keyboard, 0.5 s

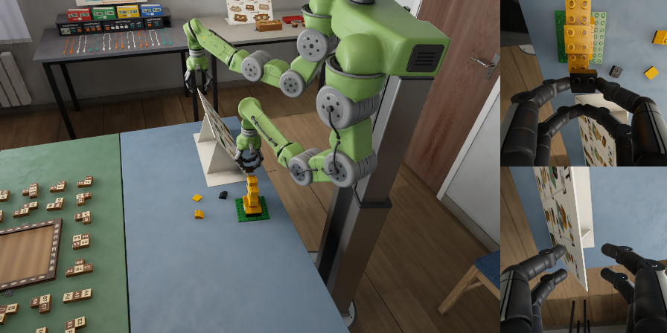R -210 750 1425, 0 100 0, -98 0 -20, 45, tips 19 -30 147, 18 31 147, -18 31 146, -18 -31 147. L 13 884 1055, -1 100 1, -99 -1 -15, 25, tips 19 20 146, 18 -21 146, -18 -5 141, -18 5 141. Base. Camera 1074, 2 65 76, 100 -2 0

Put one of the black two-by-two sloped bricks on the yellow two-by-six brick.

R> x1 L> d5 f1 w1 k1 x14
